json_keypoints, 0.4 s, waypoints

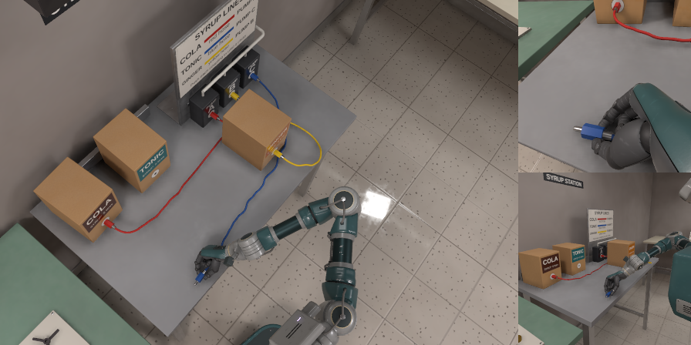R 441 26 13, -23 62 -75, 96 25 -9, 4, tips 15 32 124, 16 59 124, 7 44 68, -10 40 60, -20 39 54. Base. Camera 144 218 1665, 26 -32 -91, -64 -77 9
{"arm": {"points": [468.7, -47.8, 103.0, 429.2, 23.4, 14.0, 452.4, 29.5, 11.9], "thumb": [14.8, 32.2, 123.7], "index": [16.1, 58.9, 123.9], "middle": [6.6, 43.8, 67.9], "ring": [-9.5, 39.9, 60.1], "little": [-20.5, 39.1, 54.3]}, "base": [0.0, 0.0, 0.000]}

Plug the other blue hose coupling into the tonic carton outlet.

{"arm": {"points": [471.4, -49.9, 117.1, 434.0, 21.6, 27.7, 453.3, 26.5, 25.8], "thumb": [19.3, 62.6, 110.3], "index": [21.4, 31.7, 110.5], "middle": [6.6, 43.9, 63.4], "ring": [-10.0, 41.2, 56.7], "little": [-20.7, 39.7, 52.0]}, "base": [-0.1, -0.1, -0.001]}
